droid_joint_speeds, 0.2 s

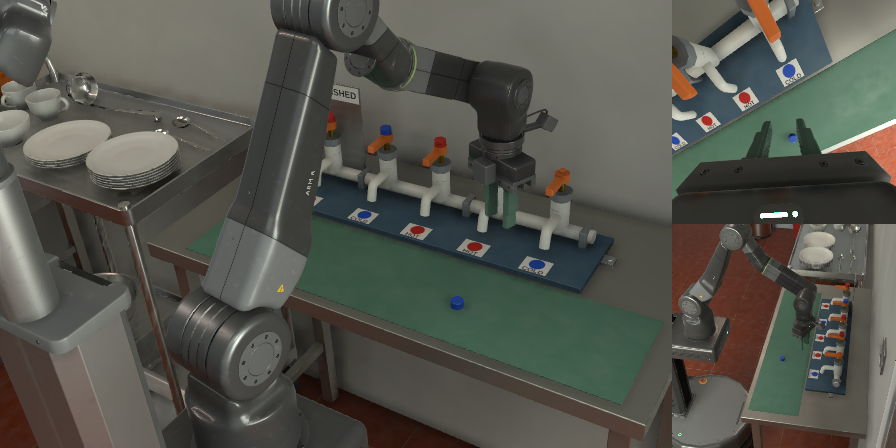R joints 8 40 78 0 62 17, 578 -135 136, 0 0 -100, -42 -91 0, 34. Torso joints 452. Base. Camera -482 -611 894, 66 51 -55, 56 -82 -9

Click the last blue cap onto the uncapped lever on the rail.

[-0.06, -0.13, 0.73, 0.00, -0.62, -0.73, 0.69, 0.000, 0.000, 0.000, 0.00]
